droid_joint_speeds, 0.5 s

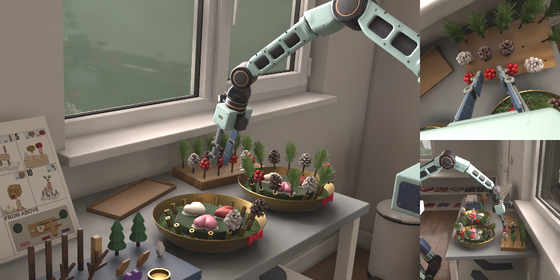R joints 11 58 19 76 -31 35 29, 705 4 81, 27 -3 -96, -13 -99 -1, 39. Torso joints 352. Base. Camera -306 1209 596, 63 -72 -28, -74 -67 6

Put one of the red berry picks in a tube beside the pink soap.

[0.00, 0.00, 0.00, 0.00, 0.00, 0.00, 0.00, 0.82, 0.000, 0.000, 0.000, 0.000]
